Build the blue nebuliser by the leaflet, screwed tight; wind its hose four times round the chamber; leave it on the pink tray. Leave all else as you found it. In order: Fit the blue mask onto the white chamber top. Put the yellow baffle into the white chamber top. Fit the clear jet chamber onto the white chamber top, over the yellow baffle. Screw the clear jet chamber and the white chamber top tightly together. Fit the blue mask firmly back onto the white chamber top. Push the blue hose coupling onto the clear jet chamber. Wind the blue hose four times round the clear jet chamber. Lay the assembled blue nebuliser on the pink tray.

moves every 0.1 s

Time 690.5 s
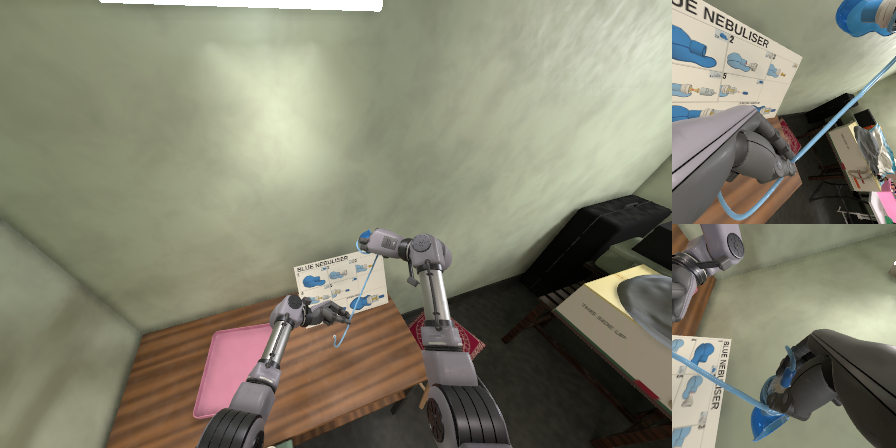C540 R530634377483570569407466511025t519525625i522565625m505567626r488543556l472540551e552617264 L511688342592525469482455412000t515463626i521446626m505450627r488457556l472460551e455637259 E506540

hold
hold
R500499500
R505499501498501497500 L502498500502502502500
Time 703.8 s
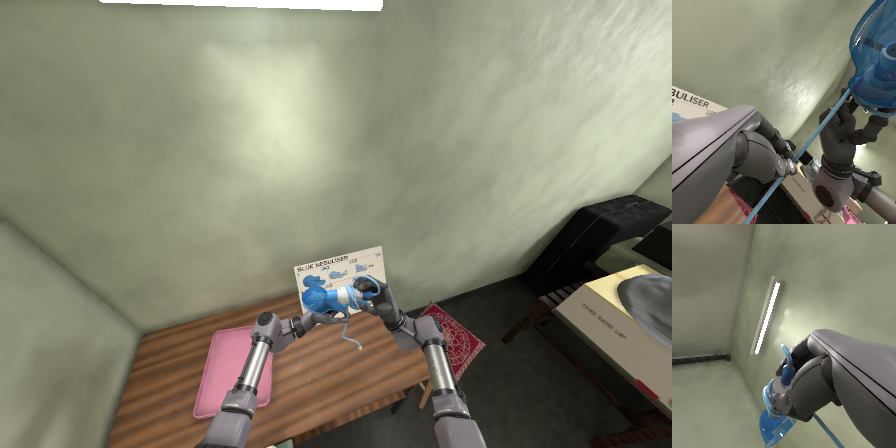C540 R516629327414455476509441581025t515527624i522565626m505569626r488543556l472540551e558640245 L508668334597503475475524406000t517463626i521446626m505451626r488457556l472460551e445647248 E506540

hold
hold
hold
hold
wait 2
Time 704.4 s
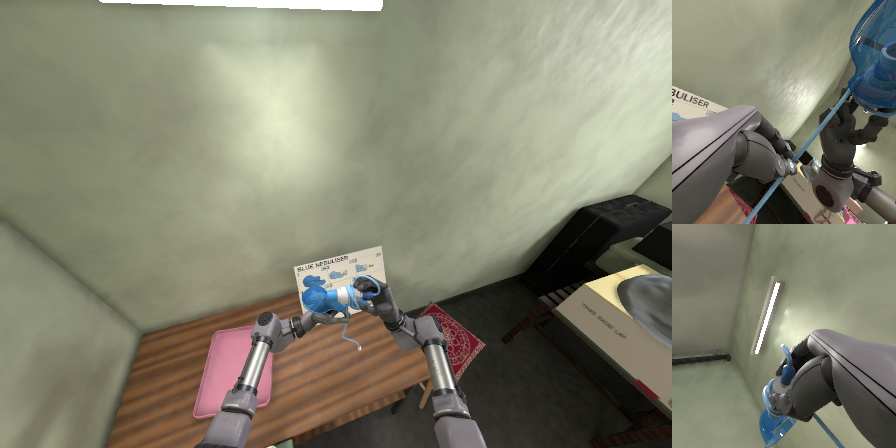C540 R516629327414455476509441581025t515527624i522565626m505569626r488543556l472540551e558640245 L508668334597503475475524406000t517463626i521446626m505451626r488457556l472460551e445647248 E506540

L500502500t499490496i500502498m500499498r500501502l500500502
L500503500t498504499i501490500m500486500r500501505l501502505
L500504500t498515498i501486499m500480499r500504508l500502505
L500504500t498518499i502483499m500479500r500502508l500501505
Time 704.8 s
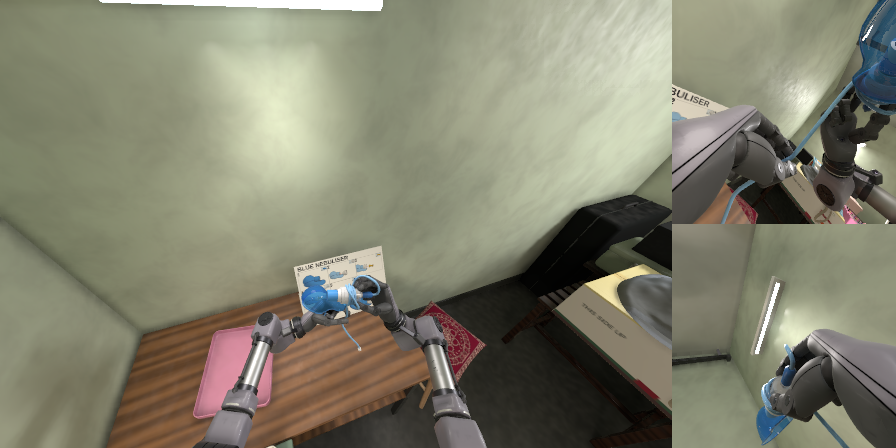C540 R516628328414455476509441580026t515527624i522565626m505569626r488543556l472540551e558640245 L508669334597503475475524406013t516467625i522438626m505439625r488459560l473462555e445647249 E506540

L500503500t499513499i501489499m500488500l500501504
L500503500t500505500
L499503500i500499500r500500501
L499502501t500501500
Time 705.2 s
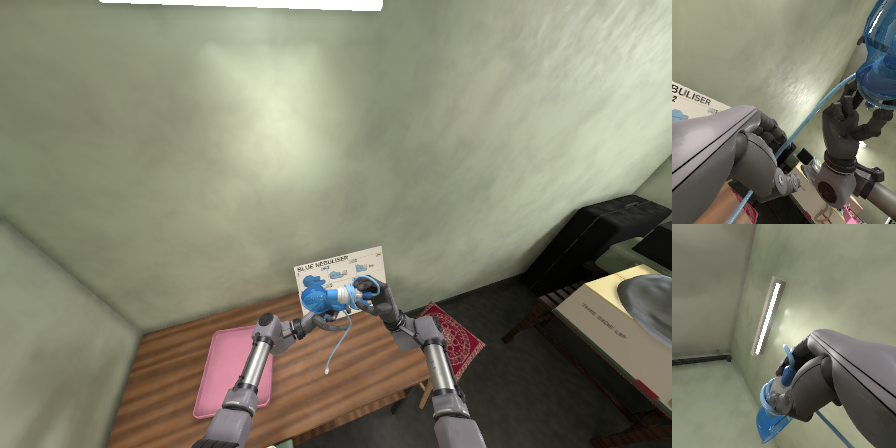C540 R516629327414455476509441580026t515527624i522565626m505569626r488543556l472540551e558640245 L508671334597503475475524406037t515479624i523427625m505427625r489460566l473463559e445646249 E506540

L495503502t500504500i500496500m500496500
L491503503t500507500i501493500m500493500
L482502504t500510500i501490500m500490500
R500500500500501500500 L476502505t500511500i501489500m500489500
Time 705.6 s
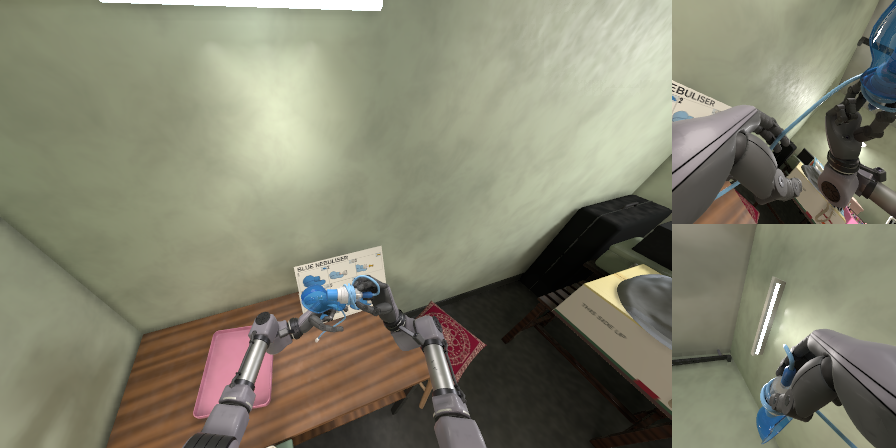C540 R516629327414455476509441580026t515527624i522565626m505569626r488543556l472540551e558640245 L504672335597503475476524406051t515486624i523420625m505420625r489460566l473463559e443644252 E506540

R499500504500504499500 L472500504501501501500t500511500i501489500m500489500
R497500508500508498500 L473497500502502502500t500511500i501489500m500489500
R496499511500510498500 L481492489503505504500t500508500
R496500510500511498500 L490487478505508507500
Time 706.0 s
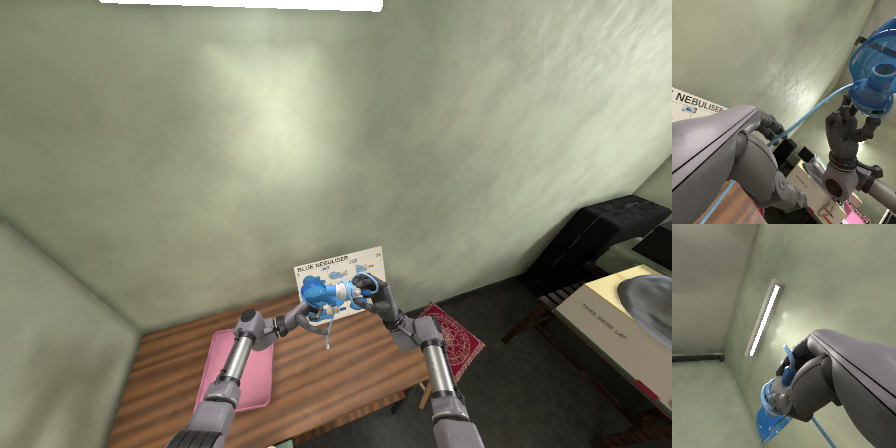C540 R515629331411457484515441579026t515527624i522565626m505569626r488543556l472540551e558641244 L494671334596506472472526408077t515499624i525407625m505407625r489460566l473463559e437645251 E506540

R497500510500511498500 L499481471507509510500
R497500511500511497500 L503475468508510512500
R496500511500510497500 L505471470508511514500
R496500511500510498500 L505467474509511515500
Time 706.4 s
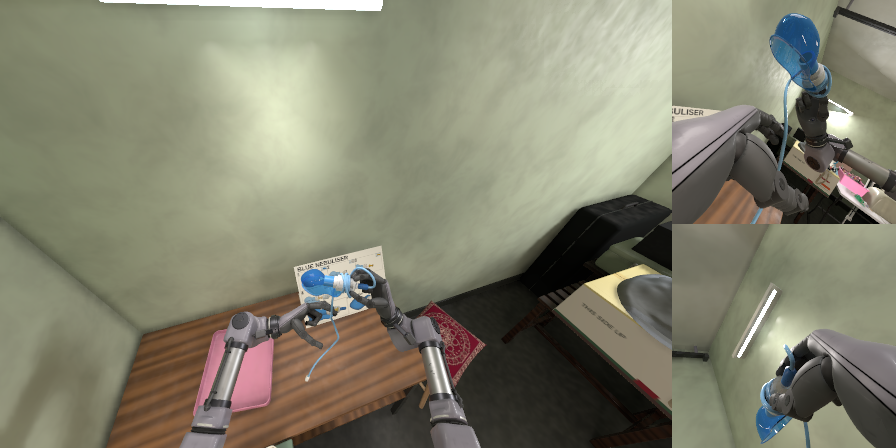C540 R514629335408460498524440576026t515527624i522565626m505569626r488543556l472540551e556642243 L494662321589526461455528415080t515501624i525406625m505406625r489460566l473463559e435652240 E506540

R496499511500511498500 L505463481509509515500
R496500510500511498500 L504461487509508515500
R496500510500511498500 L503458495509506516500
R496499511500511498500 L503454501510505517500i500500501
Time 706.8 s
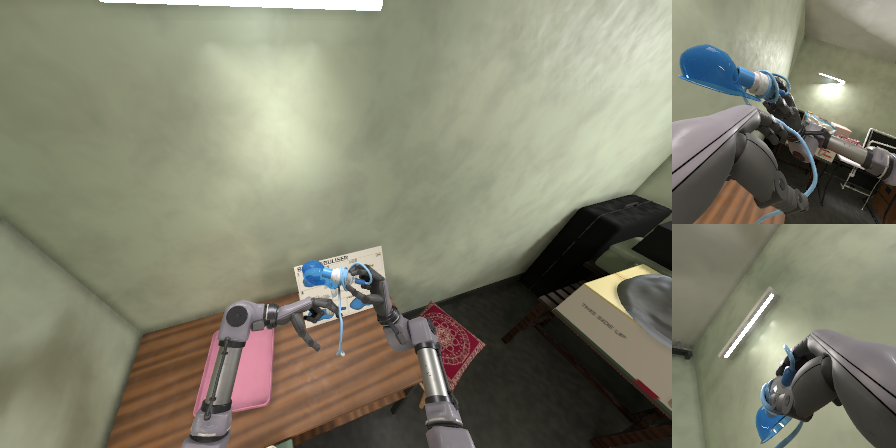C540 R512629340408463512534439572026t515527624i522565626m505569626r488543556l472540551e554643242 L495648315575550457440526425080t515501624i525406625m505406625r489460566l473463559e438652240 E506540

R496500511500511497500 L502453508509503517500
R496500511500511497500 L502453515509502517500
R495500511500511498500 L501452523509500517500
R496499511500510498500 L501453529509498518500
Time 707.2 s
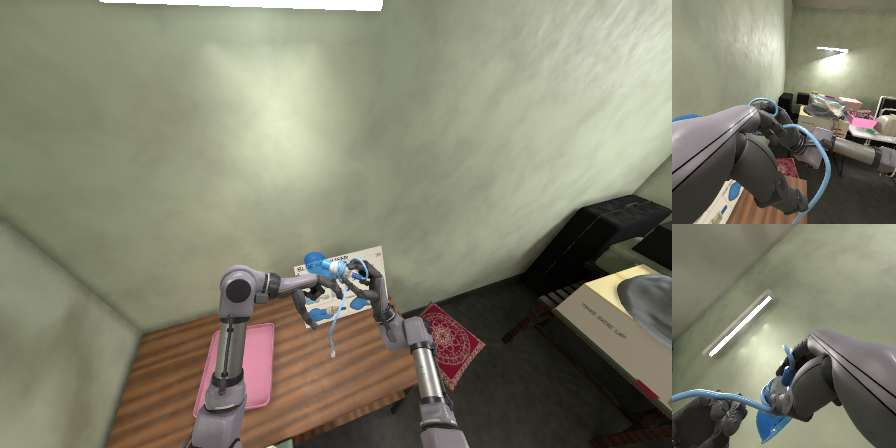C540 R510629345409466526542438566026t515527624i522565626m505569626r488543556l472540551e552644241 L495629321560571464433520429080t515501624i525406626m505406625r489460566l473463559e447643253 E506540

R496500511500511498500t503529490i499485495m500482494 L501458535510496518500i500500499
R496500510500510498500t502526492i499486496m500483495 L501464541510494517500
R497500506500506499500m500483494 L500473546509492516500
Rt503527491 L501481550509491515500
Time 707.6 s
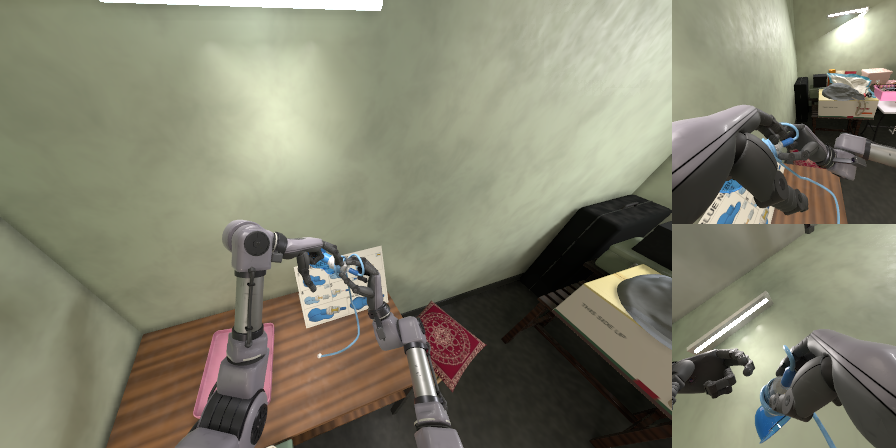C540 R509629349413469537548436560026t514525625i522565626m505569627r488543556l472540551e550643242 L494615338543587478434513426080t515501624i525406625m505406625r489460566l473463559e458626268 E506540

L502489554510490514500
R500500500 L501496552509489512500
L500499534507492508500
L500501513
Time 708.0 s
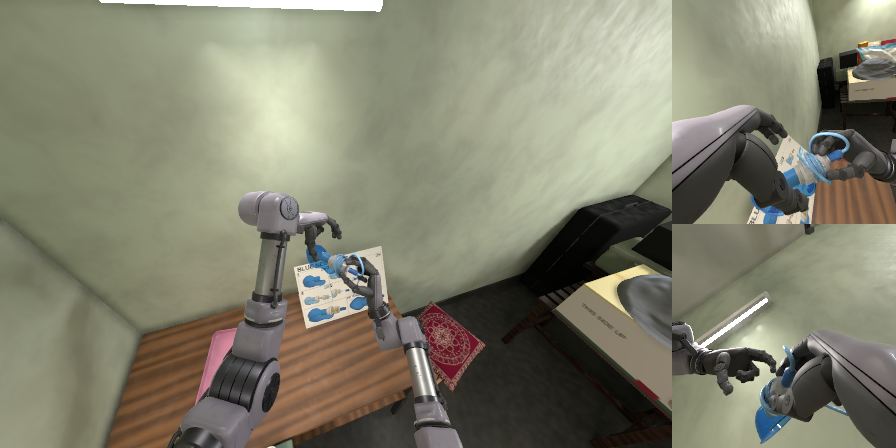C540 R509629350413469538549436560026t514525625i522565626m505569627r488543556l472540551e550643242 L494612357530595492442511419080t515501624i525406625m505406625r489460566l473463559e463613275 E506540

hold
hold
hold
hold
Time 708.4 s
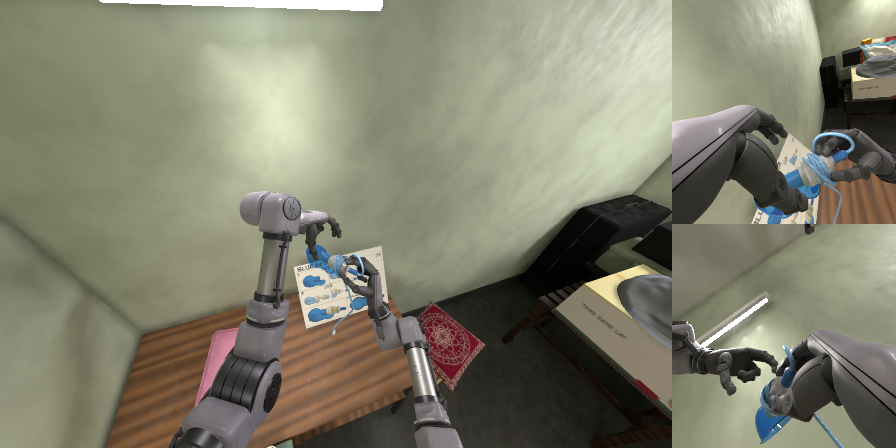C540 R509629350413469537548436560026t514525625i522565626m505569627r488543556l472540551e550643242 L494612358530595493443512419080t515501624i525406625m505406625r489460566l473463559e464613275 E506540

hold
hold
hold
hold
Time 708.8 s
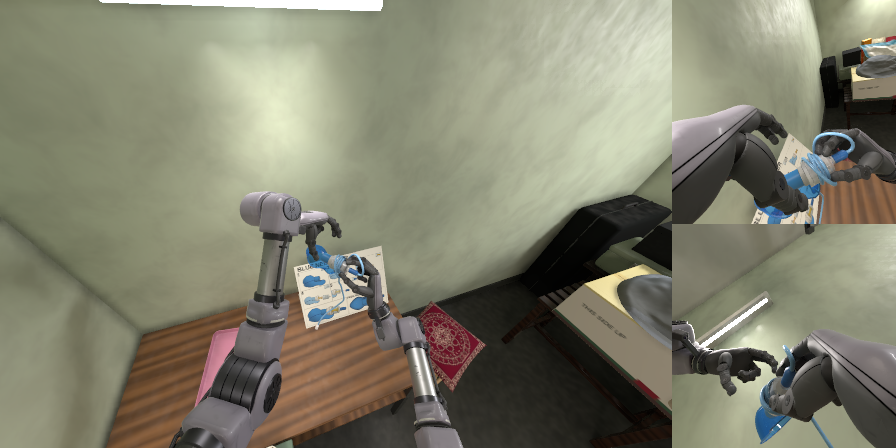C540 R509629350413469537548436560026t514525625i522565626m505569627r488543556l472540551e550643242 L494612358530595494443512419080t515501624i525406625m505406625r489460566l473463559e464613275 E506540

hold
hold
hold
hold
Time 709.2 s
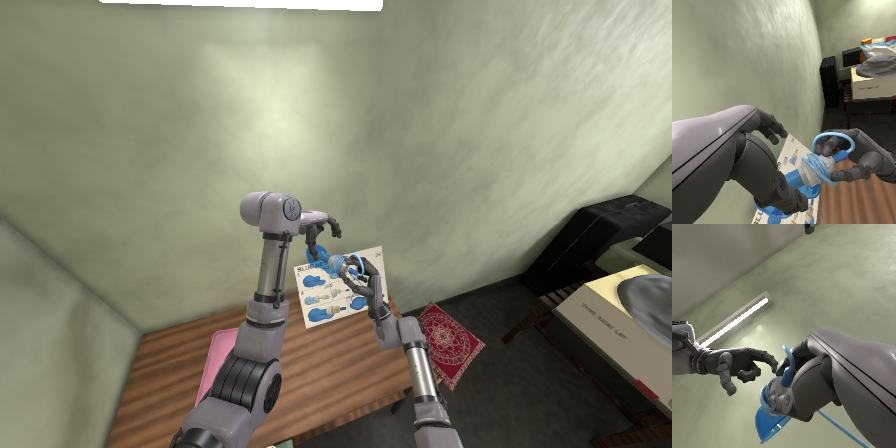C540 R509629350413469537548436560026t514525625i522565626m505569627r488543556l472540551e550643242 L494612358530595494443512419080t515501624i525406625m505406625r489460566l473463559e464613275 E506540

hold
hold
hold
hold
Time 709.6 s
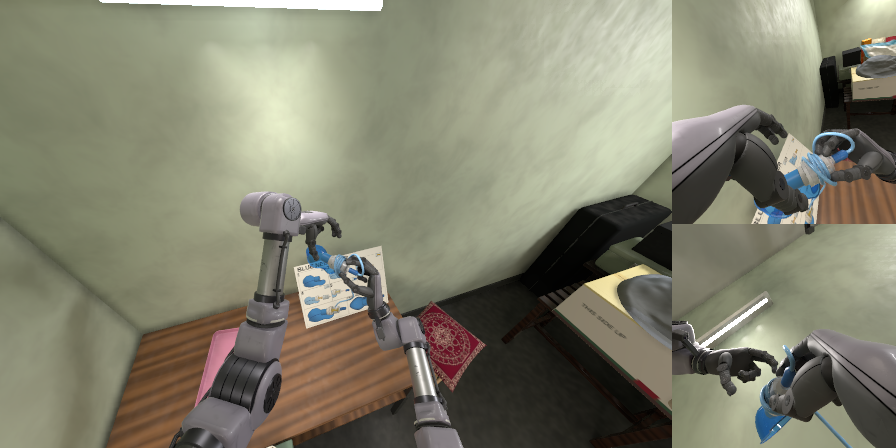C540 R509629350413469537548436560026t514525625i522565626m505569627r488543556l472540551e550643242 L494612358530595494443512419080t515501624i525406625m505406625r489460566l473463559e464613275 E506540

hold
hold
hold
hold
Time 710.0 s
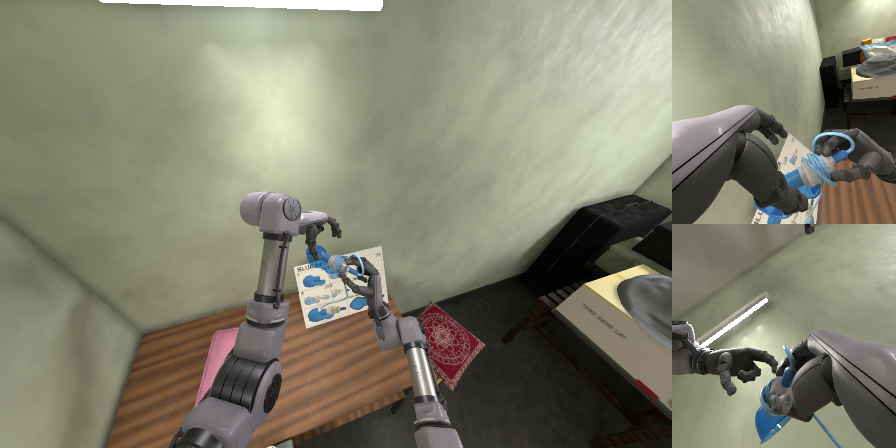C540 R509629350413469537548436560026t514525625i522565626m505569627r488543556l472540551e550643242 L494612358530595494443512419080t515501624i525406625m505406625r489460566l473463559e464613275 E506540

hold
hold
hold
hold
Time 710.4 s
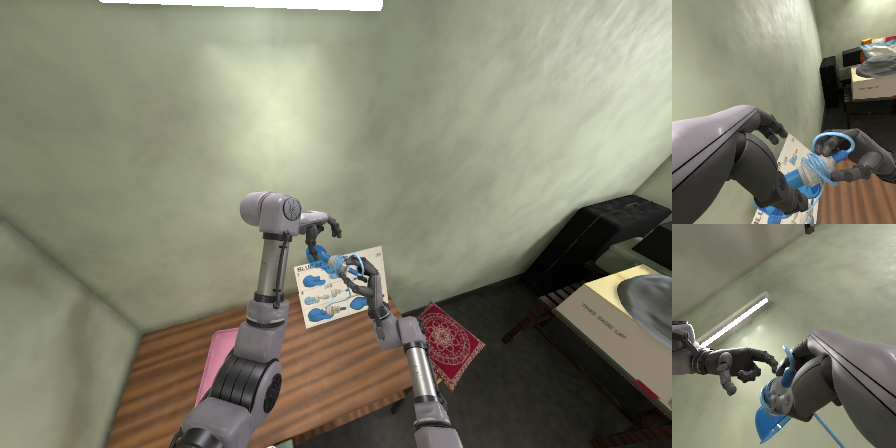C540 R509629350413469537548436560026t514525625i522565626m505569627r488543556l472540551e550643242 L494612358530595494443512419080t515501624i525406625m505406625r489460566l473463559e464613275 E506540

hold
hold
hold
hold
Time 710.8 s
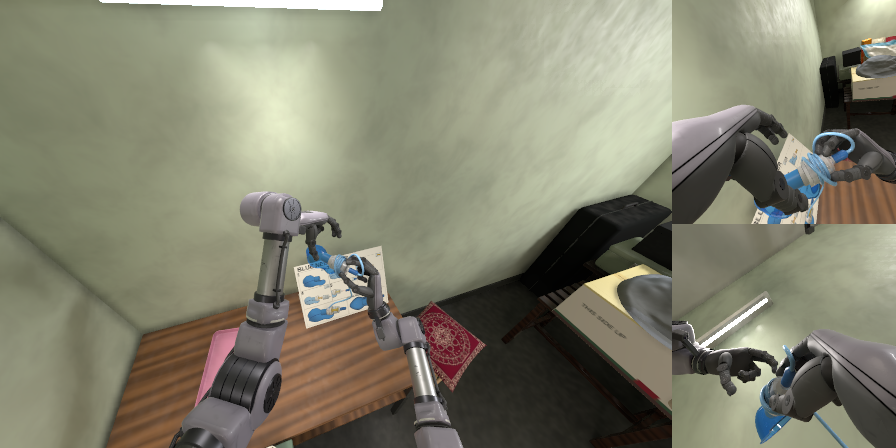C540 R509629350413469537548436560026t514525625i522565626m505569627r488543556l472540551e550643242 L494612358530595494443512419080t515501624i525406625m505406625r489460566l473463559e464613275 E506540

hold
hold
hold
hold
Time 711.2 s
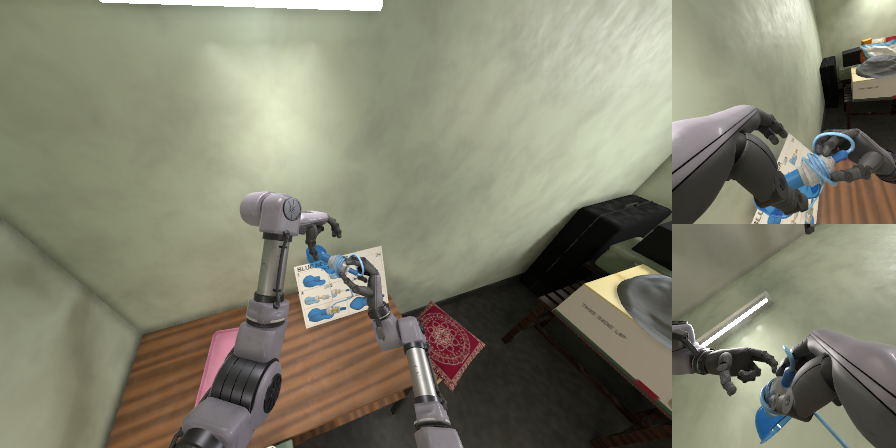C540 R509629350413469537548436560026t514525625i522565626m505569627r488543556l472540551e550643242 L494612358530595494443512419080t515501624i525406625m505406625r489460566l473463559e464613275 E506540

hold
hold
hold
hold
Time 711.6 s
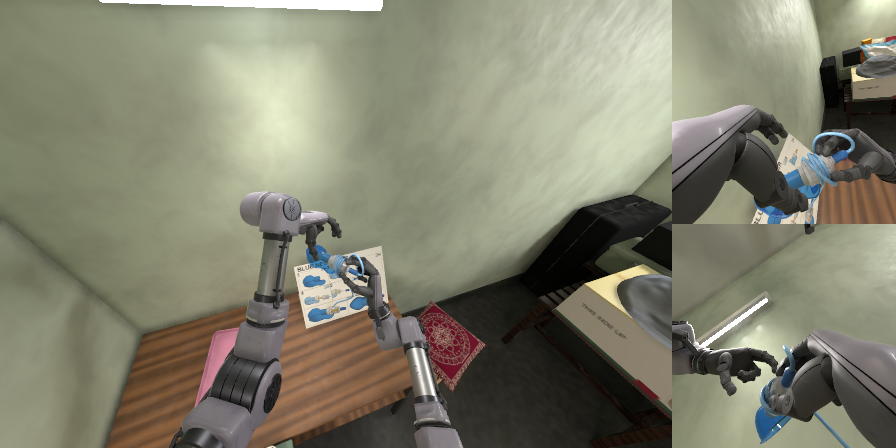C540 R509629350413469537548436560026t514525625i522565626m505569627r488543556l472540551e550643242 L494612358530595494443512419080t515501624i525406625m505406625r489460566l473463559e464613275 E506540

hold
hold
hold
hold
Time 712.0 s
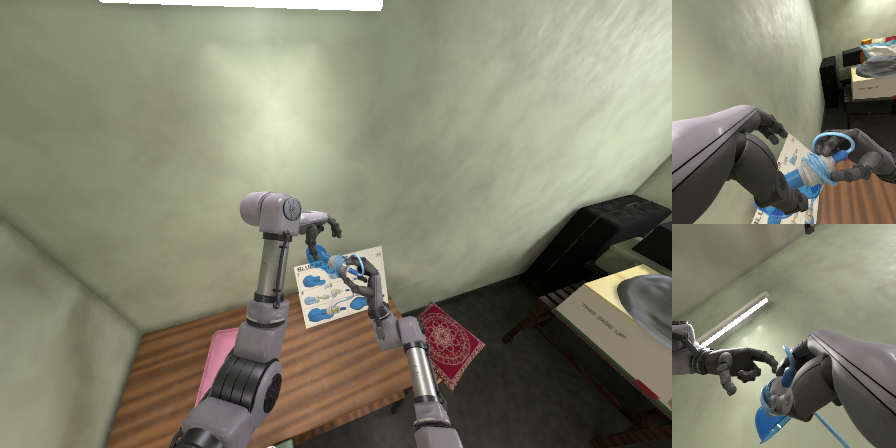C540 R509629350413469537548436560026t514525625i522565626m505569627r488543556l472540551e550643242 L494612358530595494443512419080t515501624i525406625m505406625r489460566l473463559e464613275 E506540

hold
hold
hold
L504510500500497503500t500496500i499505500m500504500
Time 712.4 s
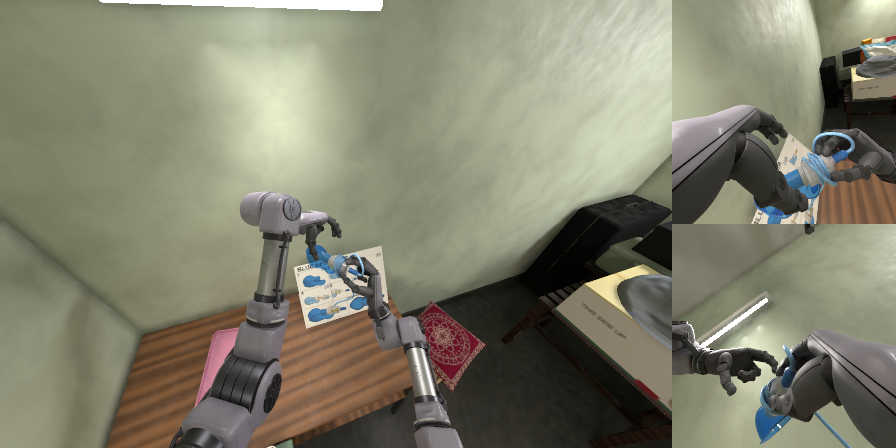C540 R509629350413469537548436560026t514525625i522565626m505569627r488543556l472540551e550643242 L494612358530595494443512419080t515501624i525406625m505406625r489460566l473463559e464613275 E506540

L508520500501494505500t500495500i499506500m500505500
L510525499501494506500t500495500m500505500
L509522499501495506500t500495501i500503501
L507520499501496504500t500499500i500501500
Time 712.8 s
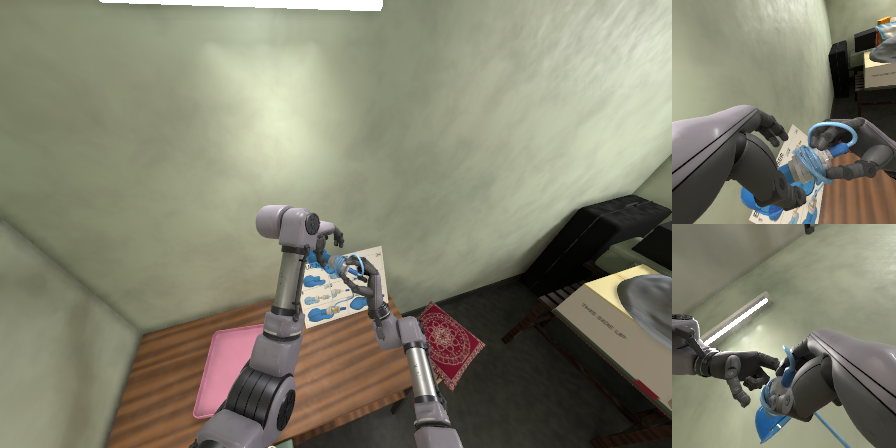C540 R509629350413469537548436560026t514525625i522565626m505569627r488543556l472540551e550643242 L498622358522597497449509414068t515494625i524412625m505411625r489460566l473463559e470617270 E506540

L505517499501497502500
L504515500t500501500
L503512500500499501500
L502508500
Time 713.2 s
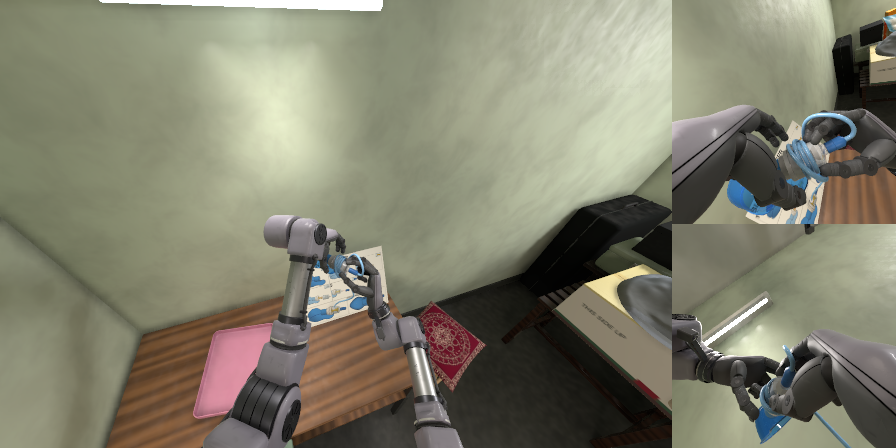C540 R509629350413469537548436560026t514525625i522565626m505569627r488543556l472540551e550643242 L499628357521598498451509413069t515495625i524412625m505411625r489460566l473463559e472620268 E506540

hold
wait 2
Lt500498499i500505500m500504500
Lt500497499i499506500m500505500
Lt500496500i499506500m500505500
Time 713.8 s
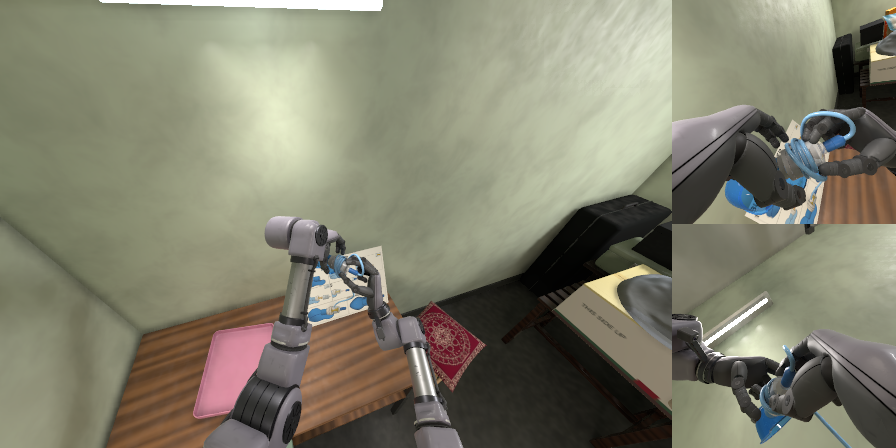C540 R509629350413469537548436560026t514525625i522565626m505569627r488543556l472540551e550643242 L499628357521598498451509413063t515493624i524416625m505415625r489460566l473463559e473620267 E506540

Lt500494500i499506500m500505500
Lt500494500m500505500
Lt500495500i500505500m500505500
Lt500495500i500505500m500505500
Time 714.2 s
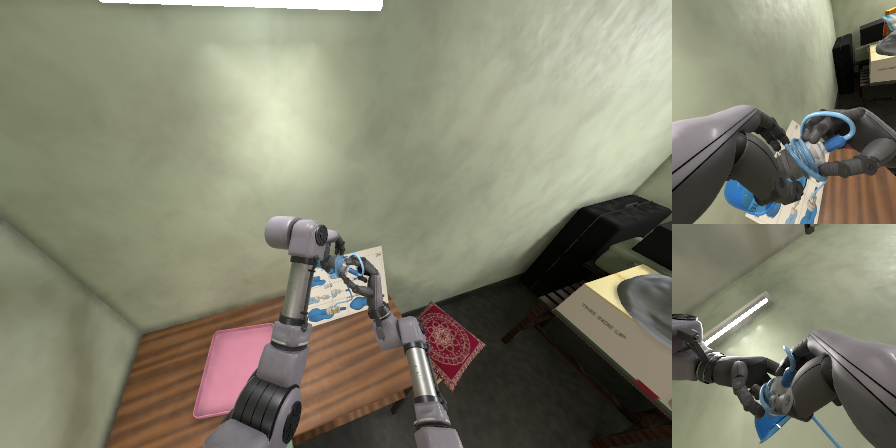C540 R509629350413469537548436560026t514525625i522565626m505569627r488543556l472540551e550643242 L499628357521598498451509413051t515487624i523422625m505421625r489460566l473463559e473620267 E506540

Lt500496500i500505500m500505500
Lt500496500i500504500m500505500
Lt500501500i500505500m500505500
Lm500505500
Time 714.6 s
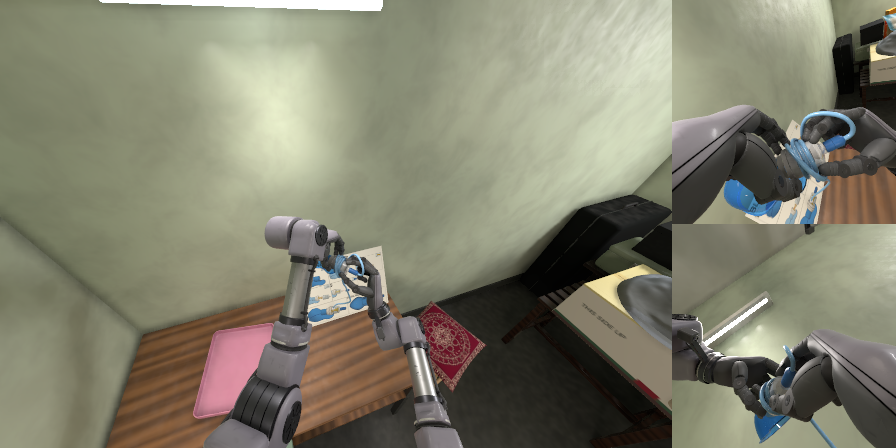C540 R509629350413469537548436560026t514525625i522565626m505569627r488543556l472540551e550643242 L499628357521598498451509413044t515485624i523424625m505427625r489460566l473463559e473620267 E506540

Li500505500m500505500
Li499506500m500505500
Lm500505500
Li499507499m500505500
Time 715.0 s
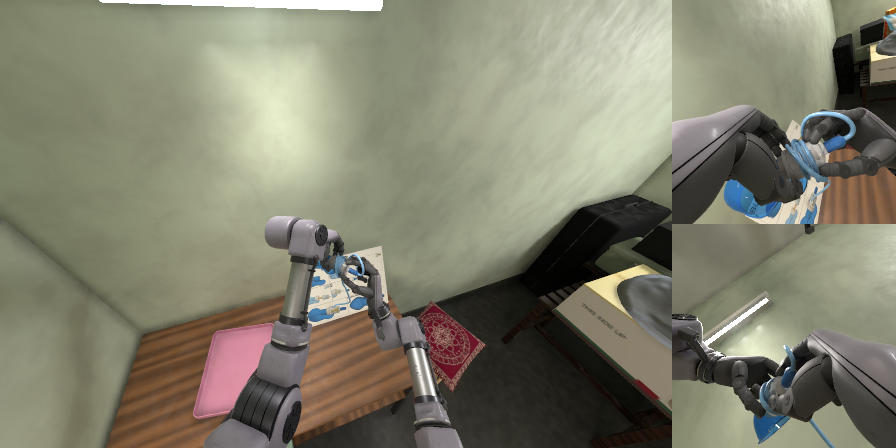C540 R509629350413469537548436560026t515525625i522565626m505568627r488543556l472540551e550643242 L499628358521598498451509413042t515487624i523427626m505433625r489460566l473463559e473620267 E506540

Rt503531489i499485495m500482493 Li500503499m500505500
Rt503534487i499483494m500481492 Lm500505500
Rt504537485i498481493m500479491 Lm500505500
Lt500494500i500504499m500502499
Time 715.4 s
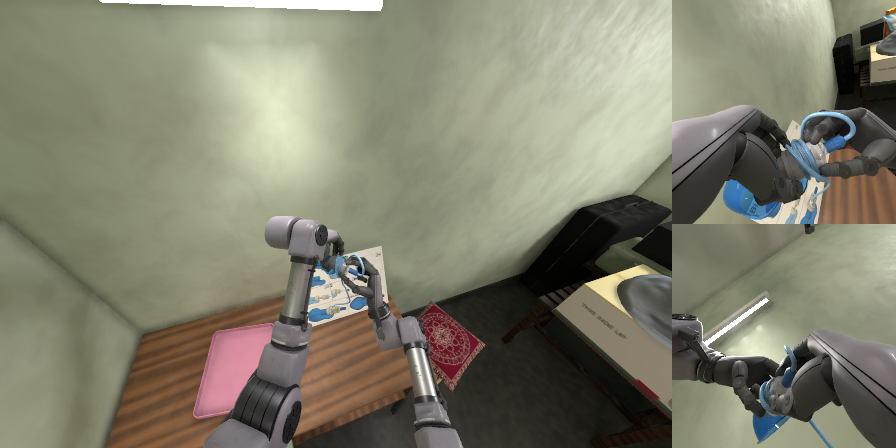C540 R509629350413469537548436560026t515525625i522564626m505568627r488543556l472540551e550643242 L499628358521598498451509413040t515487624i523427626m505438626r489460566l473463559e473620267 E506540

Lt501487499i499508499m500505498r500500498l500499498
Lt501480497i499511498m500507496r500500497l500500497
Rt503534487i499483494m500481492 Lt501480497i499512498m500509496
Rt503530490i499486495m500483493 Lr500500497l500500498
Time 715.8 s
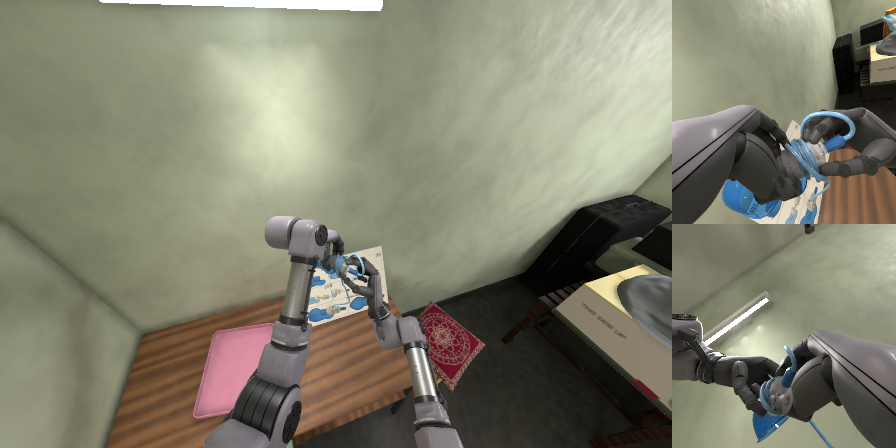C540 R509629350413469537548436560026t515525625i522564626m505568627r488543556l472540551e550643242 L499628357521598498451509413037t515484624i523427626m505438625r489460563l473463557e473620267 E506540

Rt503533488i499484494m500481492 Lt501481497r500500497l500500498
Rt504536486i499482494m500480491 Lt502480497i499512498l500500498
Rt504538485m500479491 Lm500509496r500500497l500500498
Lm500510496l500499498
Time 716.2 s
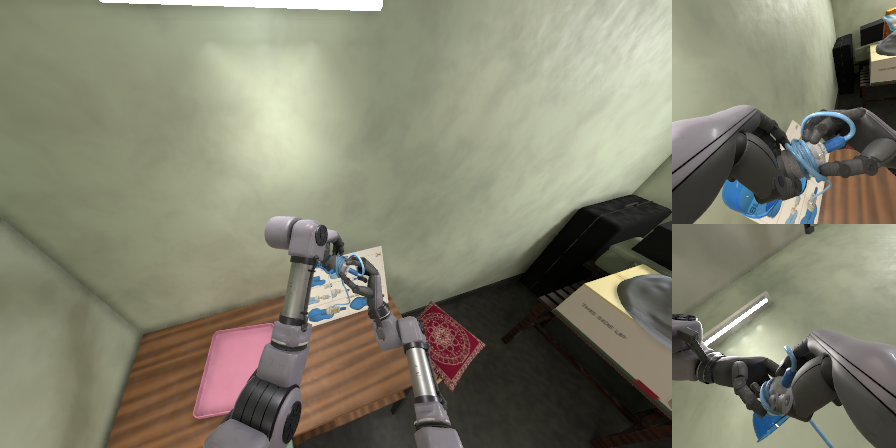C540 R509629350413469537548436560026t515525625i522564626m505568627r488543556l472540551e550643242 L499628358521598498451509413036t515484625i523428626m505438625r489460560l473463554e473620267 E506540

Rt503534487i499483494m500481492 Lt502476495i499514497m500512496r500499497l500499498
Rt503532489i499485495m500482493 Li499515497l500499498
Rt503529490i499487495m500484493r500499501l500500501 Lt502475495m500512495r500499498
Rt501516495i500495498m500492496r500498504l500499504 Lm500513495r500499499l500499499
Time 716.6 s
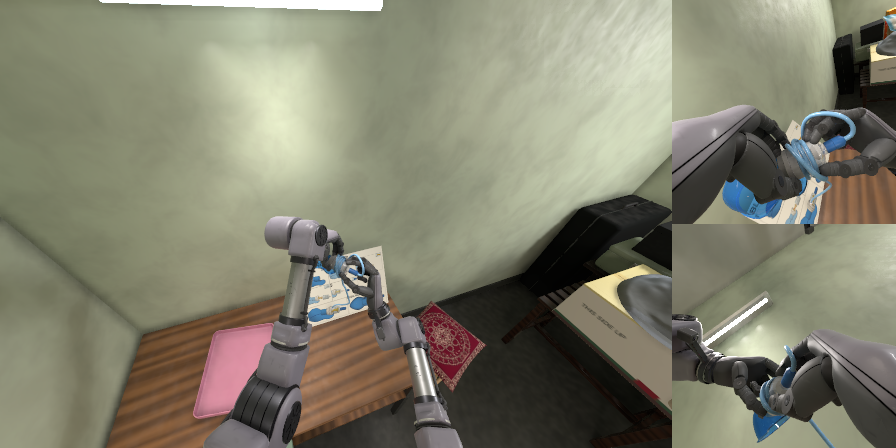C540 R509629350413469537548437560026t515525625i522564626m505568627r488543556l472540551e550643242 L499628358521598498451509413036t515484625i523428626m505438626r488459557l473461552e473620267 E506540

Rt500501499i500505500m500501498r500500506l501497506 Li499515496r500499499l500499499
Rt500496500i501508500m500504499r500498508l500499505 Lr500498499l500499499
Rt499495500i501508500m500504499r500498507l500499505
Rm500504500
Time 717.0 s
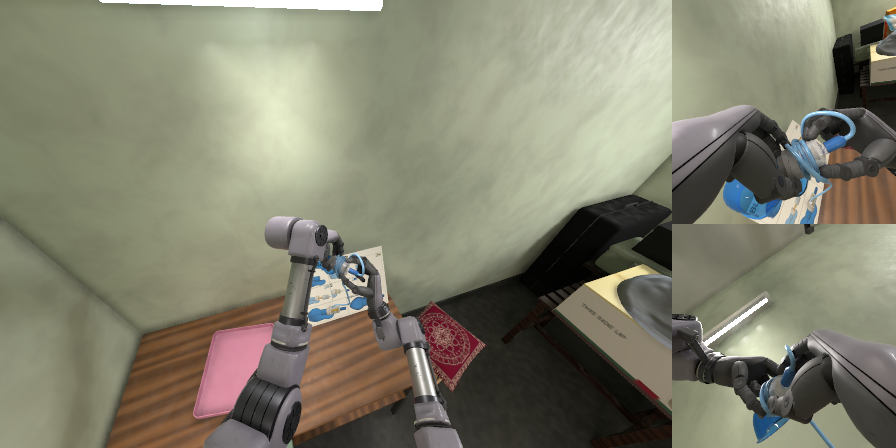C540 R509629350413469537548436560033t516523624i523572625m505570625r489540565l473538557e550643242 L499628357521598498451509413035t515484625i523429626m505439626r488457556l472460551e473620267 E506540

Rt499496500i500501500m500504500
Rm500504500
Rm500504501
R500500500500500499500m500504501
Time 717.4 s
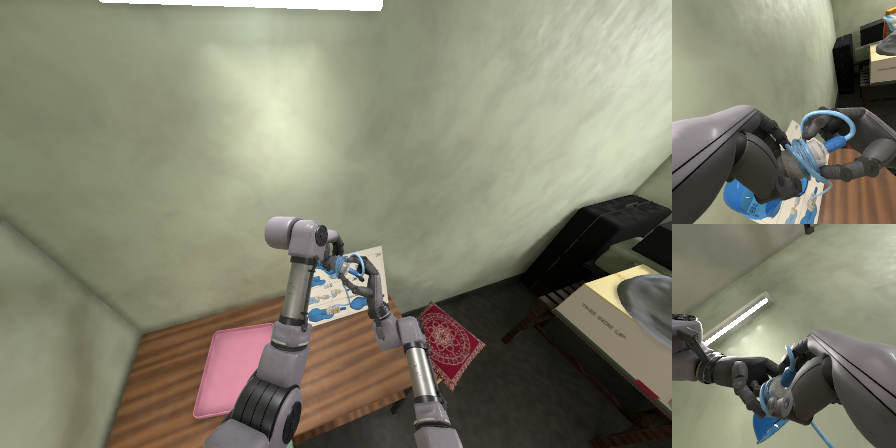C540 R509629350413469537549436560036t515522624i523573625m505572624r489540566l473538559e550643242 L499628357521598498451509413035t515484625i523429626m505439626r488457556l472460551e473620267 E506540

Rt499496500m500504501
Rm500504501
hold
hold
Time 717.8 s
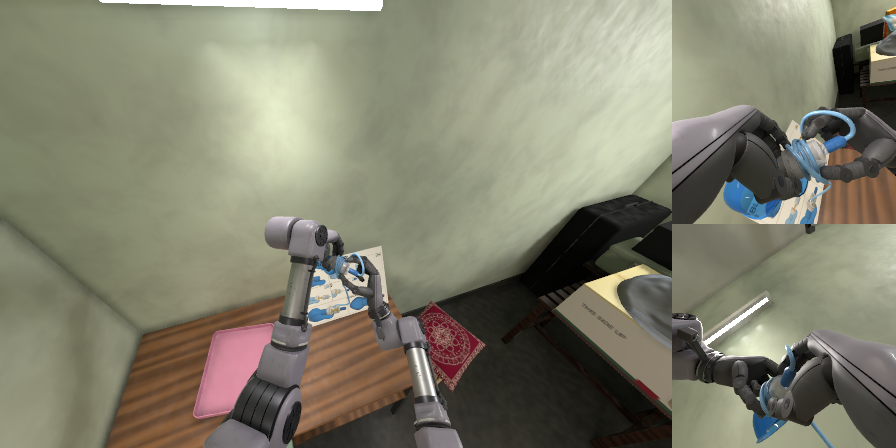C540 R509629350413469538548436560036t515521624i523573625m505573625r489540566l473538559e550643241 L499628357521598498451509413035t515484625i523429626m505439626r488457556l472460551e473620267 E506540

Rm500504501
Rt499496501
hold
hold
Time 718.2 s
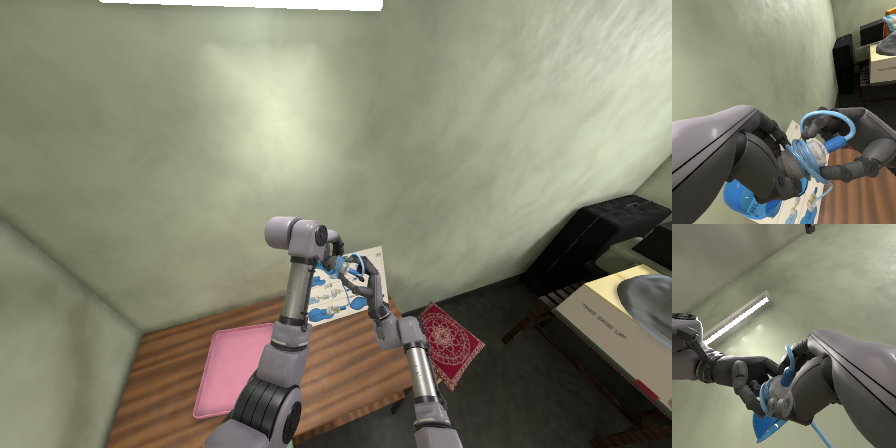C540 R509629350413469538548436560037t515521624i523573625m505573625r489540566l473538559e550643241 L499628357521598498451509413035t515484625i523429626m505439626r488457556l472460551e473620267 E506540

hold
hold
hold
hold
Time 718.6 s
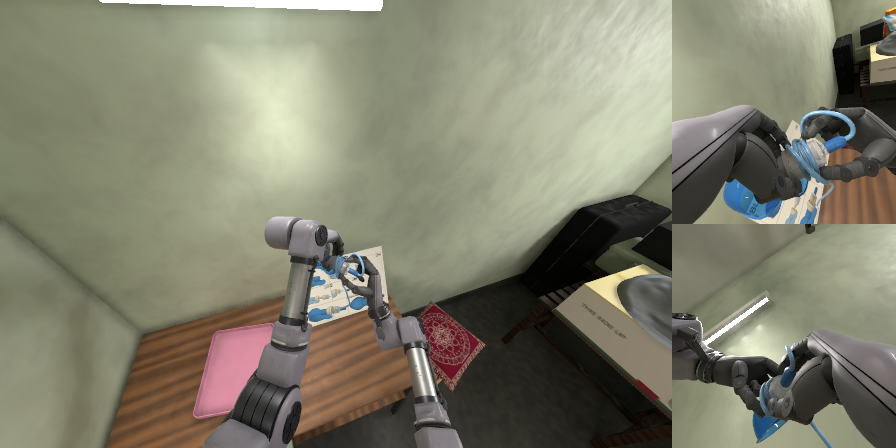C540 R509629350413469538548436560037t515521625i523573625m505573625r489540566l473538559e550643241 L499628357521598498451509413035t515484625i523429626m505439626r488457556l472460551e473620267 E506540

hold
hold
R503502499
R505504498
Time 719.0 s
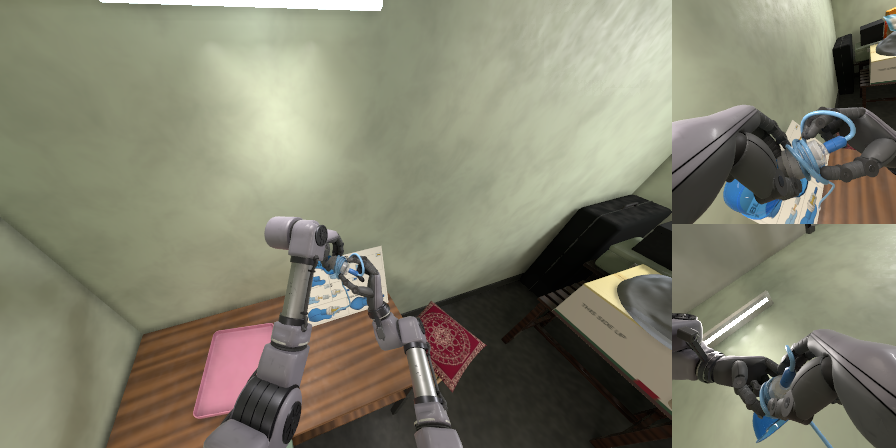C540 R509629350413469537548436560037t515521625i523573625m505573625r489540566l473538559e550643241 L499628357521598498451509413035t515484625i523429626m505439626r488457556l472460551e473620267 E506540

R507506498
R507507498 Lt502477495i499513497m500511495l500499500
R509508498 Lt501479496m500510495
R510509498t499495500 Lt501477495m500511495
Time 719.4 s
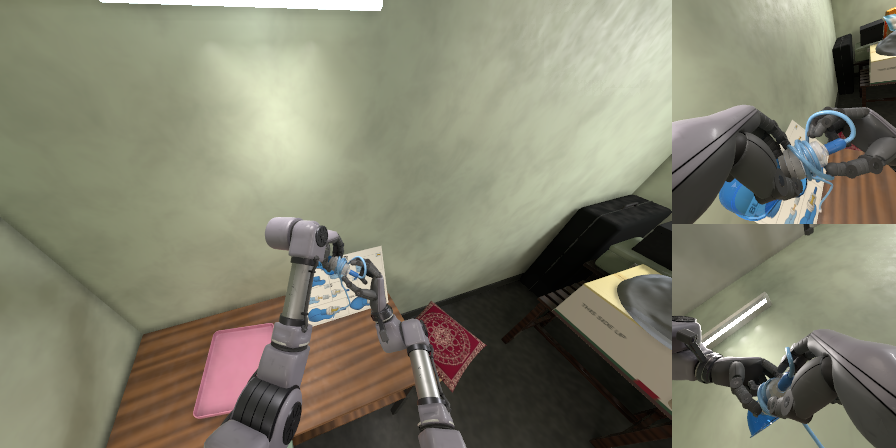C540 R512632349413469537548436560035t516523624i523572625m505573625r489540566l473538559e552644241 L500628357521598498451509413036t515485625i523429626m505440626r488457556l472460551e473620267 E506540

R512510498 Lt501474495i499515497m500511495
R513511498t498492500i500501500 Lt501473494m500511495
R513511498500500500500t500499500m500499500 Lt502477496i499513497m500510496
R513512499t500503500m500497499 Lt502483498i499510498m500507497
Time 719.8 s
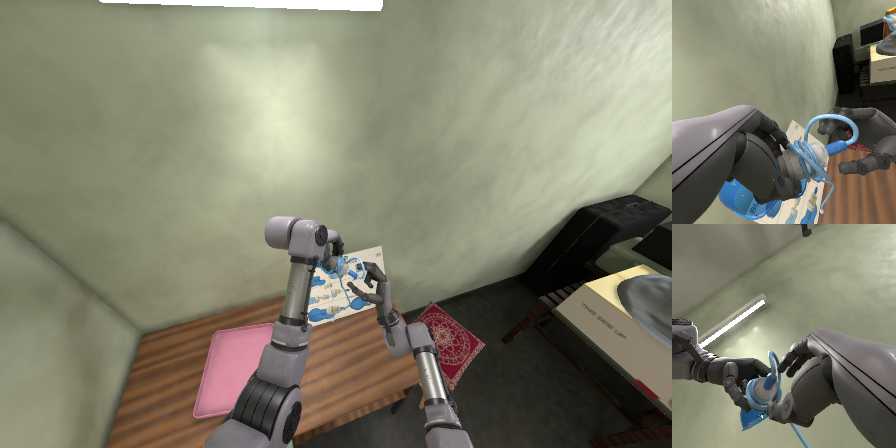C540 R517636348413469538548436560043t515517624i523573625m505576626r489540566l473538559e555643242 L499628357521598498451509413035t514485625i523429626m505440626r488457556l472459551e473620267 E506540

R517515499 Lt501486498i499509498m500506497
R521517498
R523520498
R523520498
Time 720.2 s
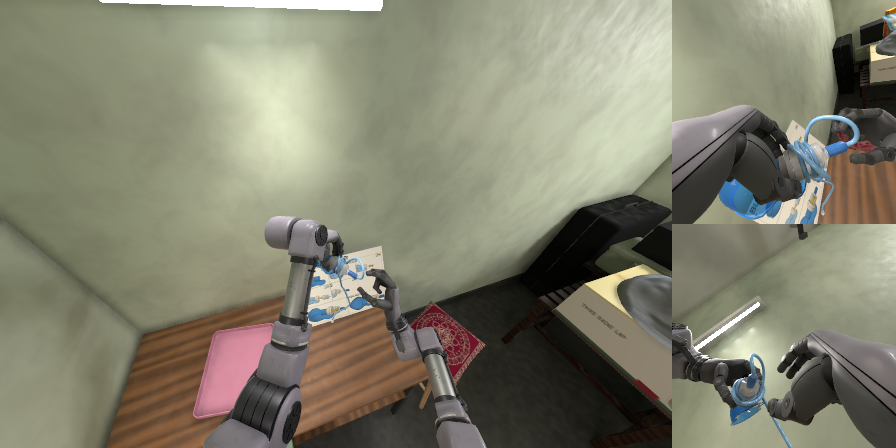C540 R525643347413469538548436560038t515520625i523573625m505573625r489540566l473538559e560640245 L499628357521598498451509413036t514486625i523429626m505440626r488457556l472459551e473620267 E506540

R516512499
hold
hold
hold
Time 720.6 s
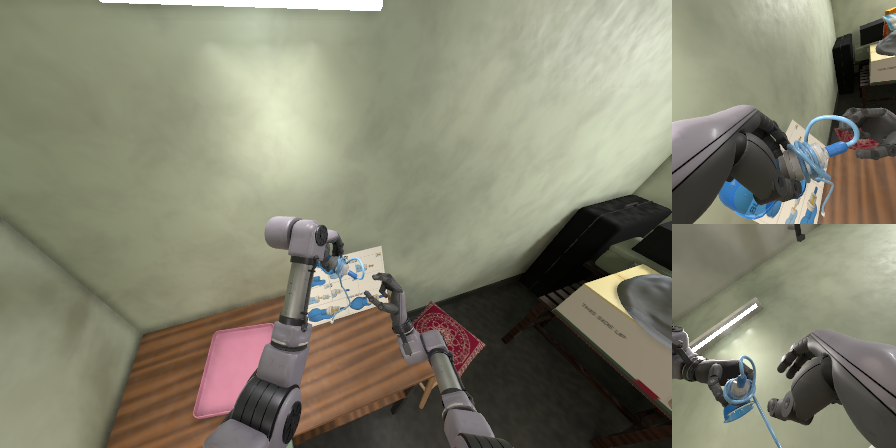C540 R529646347413469538548436560038t515520625i523573625m505573625r489540566l473538559e563635250 L499628357521598498451509413036t514486625i523429626m505440626r488457556l472459551e473620267 E506540

hold
hold
hold
hold
